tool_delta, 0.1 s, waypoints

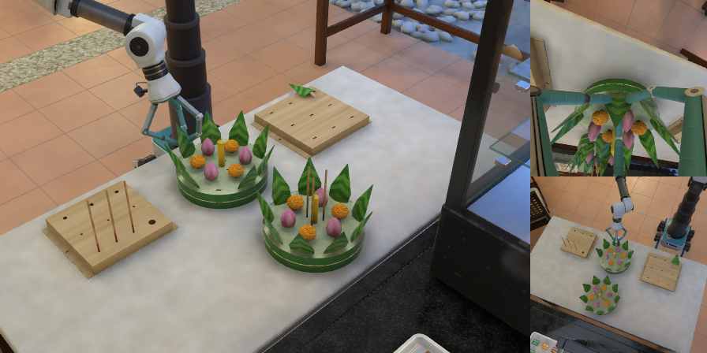R -210 999 1382, 30 93 -21, 83 -14 55, 27, tips 0 -20 167, 17 10 167, -17 10 168. Base. Camera 1056, -1 62 78, 100 1 0

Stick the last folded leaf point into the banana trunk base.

R500499500500500500499t500501500i499500500m500500500 B499500500
